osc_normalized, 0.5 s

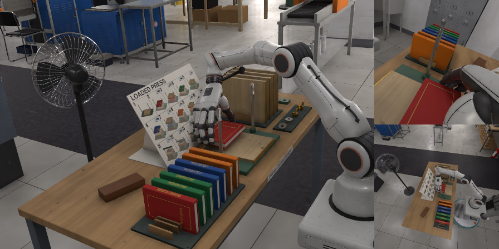R 597 -116 63, -29 2 -96, -3 100 3, 136, tips 22 -28 168, 30 162 169, 6 162 170, -18 163 165, -40 152 143. Base. Camera -136 1120 762, 53 -74 -41, -83 -56 -8

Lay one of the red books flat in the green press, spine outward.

[-0.006, -0.006, -0.054, 0.005, 0.015, 0.000, -1.00, 0.000, 0.000, 0.000, 0.000, 0.000, 0.000, 0.000, 0.000, 0.000, 0.000, 0.000, 0.000, 0.000, 0.000, 0.000, 0.000, 0.000, 0.000]
